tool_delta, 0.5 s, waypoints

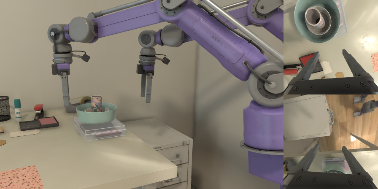R 17 247 1154, -5 100 5, 22 6 -97, 80. L -274 231 1014, 3 100 1, 23 0 -97, 80. Camera 1103, 0 20 98, 100 -1 0

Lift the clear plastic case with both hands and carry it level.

R465510545501498477500 L483490563501500477500
